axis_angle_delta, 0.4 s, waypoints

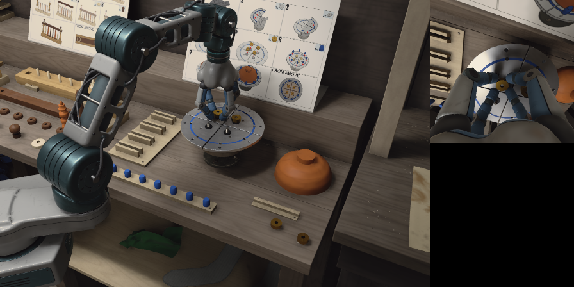R 601 239 132, 0 0 -100, 31 -95 0, 29, tips 0 -25 157, 24 0 157, 0 23 157, -24 0 157. Base. Camera 306 -744 786, 22 77 -60, 96 -28 0

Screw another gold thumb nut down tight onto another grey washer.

position: 0.0 0.0 0.3; gripper: 4.0; thumb: 0.0 -0.5 0.1; index: 0.6 0.0 -0.1; middle: 0.0 0.6 0.0; ring: -0.5 0.0 0.0
base: 0.0 0.0 0.0
